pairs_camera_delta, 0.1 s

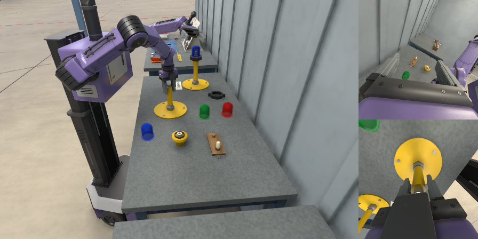R -56 -166 1192, 3 83 56, -84 32 -43, 44. L 88 -441 1135, 32 68 -66, -91 4 -41, 94. Base. Camera 1418, -3 -83 -56

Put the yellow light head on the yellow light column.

R: position x=+0 y=-16 z=-10 rotation rx=-0.9 ry=-11.1 rz=-7.6 | L: position x=+0 y=+0 z=+0 | base forward=+0 left=+0 turn_left=+0.0
